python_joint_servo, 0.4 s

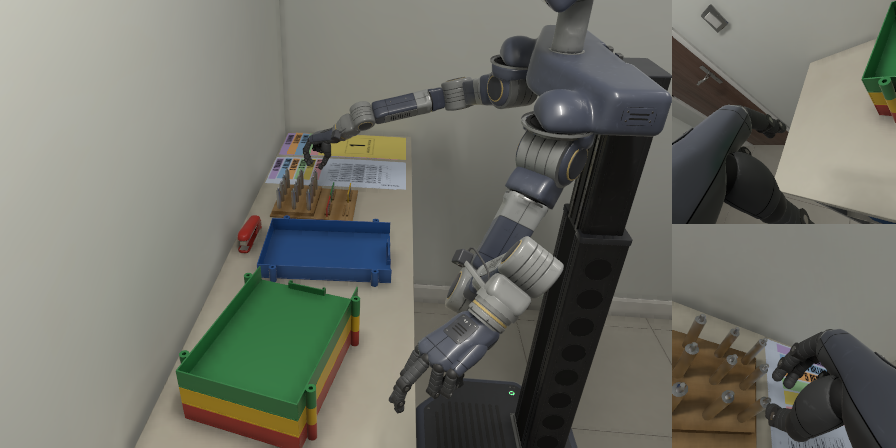R joints 65 69 -96 77 31 -45 57, 613 -421 110, 19 -7 -98, 91 -36 21, 24, tips 15 28 124, 24 66 125, 7 66 125, -10 40 66, -21 39 60. L joints 47 36 35 105 13 -101 -41, 304 600 222, 14 10 -99, -81 -56 -17, 96, tips 15 12 123, 24 -103 125, 6 -106 125, -10 -40 66, -21 -39 59. Torso joints 674. Base. Camera 383 1202 868, 9 -85 -52, -99 -10 0
right.servo_j([1.133, 1.199, -1.674, 1.342, 0.533, -0.777, 0.990])
right.gripper.move(0.024)
right.move_thumb(0.015, 0.028, 0.124)
right.move_index(0.024, 0.066, 0.125)
right.move_middle(0.007, 0.066, 0.125)
right.move_ring(-0.010, 0.040, 0.066)
right.move_little(-0.021, 0.039, 0.060)
left.servo_j([0.814, 0.627, 0.610, 1.835, 0.232, -1.767, -0.711])
left.gripper.move(0.096)
left.move_thumb(0.015, 0.012, 0.123)
left.move_index(0.024, -0.103, 0.125)
left.move_middle(0.006, -0.106, 0.125)
left.move_ring(-0.010, -0.040, 0.066)
left.move_little(-0.021, -0.039, 0.059)
torso.move(0.674)
base.move(0.000, 0.000, 0.000)

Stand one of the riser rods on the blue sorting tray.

right.servo_j([1.128, 1.175, -1.678, 1.326, 0.503, -0.765, 1.000])
left.move_thumb(0.015, 0.012, 0.124)
left.move_index(0.024, -0.106, 0.124)
left.move_middle(0.006, -0.107, 0.125)
left.move_little(-0.021, -0.039, 0.060)
